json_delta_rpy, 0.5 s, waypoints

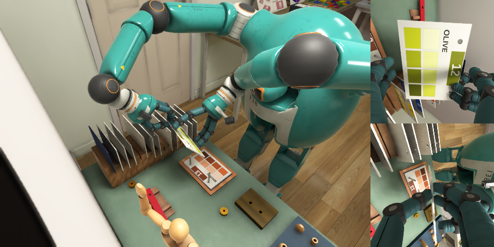R 449 -141 990, -65 12 -75, -74 13 66, 0, tips 0 -7 144, 12 7 146, -12 7 146. L 409 -84 960, 79 -13 -60, 59 -10 80, 121, tips 0 70 145, 12 -68 146, -12 -68 146. Base. Camera 728 307 1472, -45 -58 -68, -78 62 -1

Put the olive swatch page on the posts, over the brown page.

{"right": {"position": {"x": 0.1, "y": -0.3, "z": 0.0}, "thumb": {"thumb_x": 0.0, "thumb_y": 23.0, "thumb_z": -14.0}, "index": {"index_x": 0.0, "index_y": -20.0, "index_z": -10.4}, "middle": {"middle_x": 0.0, "middle_y": -19.9, "middle_z": -10.4}}, "left": {"position": {"x": 9.2, "y": -0.6, "z": -8.3}, "rotation": {"roll": -0.1, "pitch": 0.0, "yaw": 0.0}, "grip": 0.87, "thumb": {"thumb_x": 0.0, "thumb_y": -5.0, "thumb_z": 0.0}, "index": {"index_x": 0.0, "index_y": 5.0, "index_z": 0.0}, "middle": {"middle_x": 0.0, "middle_y": 5.0, "middle_z": 0.0}}}
